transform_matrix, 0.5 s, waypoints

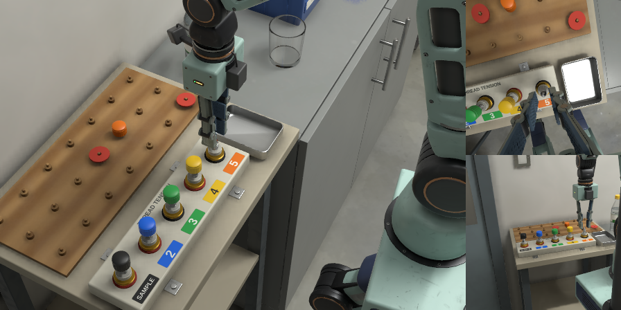R 420 -55 97, 1 -1 -100, -13 -99 1, 25. Camera 115 690 961, 22 -62 -76, -94 -35 1
matrix: 0.992 -0.126 0.007 0.420 -0.126 -0.992 -0.006 -0.055 0.008 0.005 -1.000 0.097; gripper: 0.025

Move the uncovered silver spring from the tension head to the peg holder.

matrix: 0.992 -0.126 0.004 0.419 -0.126 -0.992 -0.006 -0.055 0.005 0.005 -1.000 0.075
